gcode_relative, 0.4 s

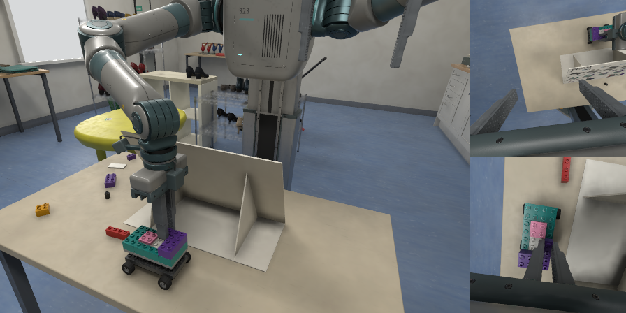R 654 -19 835, 0 0 -100, -100 0 0, 15. L 551 287 1215, 0 0 -100, 0 -100 0, 128. Base. Camera 1050 301 1249, -84 -34 -42, -39 92 3

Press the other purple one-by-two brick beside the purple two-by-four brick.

T1 G91 G1 X0.2 Y0.0 Z1.7 A0.0 B0.0 C0.0 S25.6
T2 G91 G1 X0.3 Y0.0 Z-0.1
